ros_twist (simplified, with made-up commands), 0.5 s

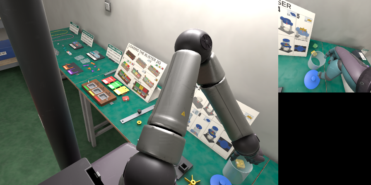R 532 -82 1004, 7 16 -98, 91 -42 0, 37, tips 15 11 124, 15 82 125, 6 44 74, -10 40 66, -22 39 60. Base. Camera -108 -138 1683, 53 58 -62, 77 -64 5

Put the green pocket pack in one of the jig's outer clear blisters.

twist: {linear: {x: 0.000, y: 0.005, z: 0.000}, angular: {x: 0.00, y: 0.00, z: 0.00}}
gripper: {position: 0.036}
thumb: {thumb_x: 0.000, thumb_y: 0.000, thumb_z: 0.000}
index: {index_x: 0.000, index_y: 0.000, index_z: 0.000}
middle: {middle_x: 0.000, middle_y: 0.000, middle_z: 0.000}
ring: {ring_x: 0.000, ring_y: 0.000, ring_z: 0.000}
little: {little_x: 0.000, little_y: 0.000, little_z: 0.000}
cmd_vel: {linear: {x: 0.000, y: -0.019}, angular: {z: 0.000}}
